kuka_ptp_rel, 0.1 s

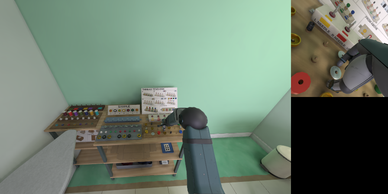R joints -4 44 98 0 0, 680 59 23, 0 0 -100, 100 7 0, 24, tips 15 20 124, 15 75 126, 6 44 74. Torso joints 610. Camera 29 180 764, 85 7 -52, 8 -100 0

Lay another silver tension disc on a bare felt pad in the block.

GRIP(16.4)
SET_index({index_x 0.0, index_y 1.1, index_z 0.8})
